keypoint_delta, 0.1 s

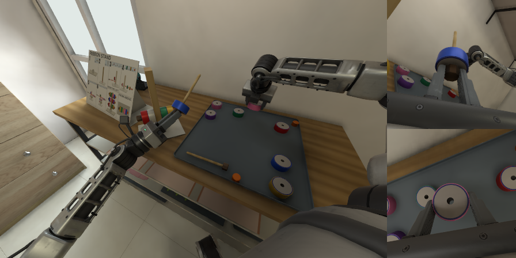R 280 310 512, 28 87 41, 82 1 -58, 56. L -61 255 359, 73 -35 59, 46 -39 -80, 22. Base. Head -23 42. Camera 415, 0 67 74, 100 0 0

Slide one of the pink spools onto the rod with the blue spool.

R471460503475512473463518491 L500500500490509518510491482 B500500500
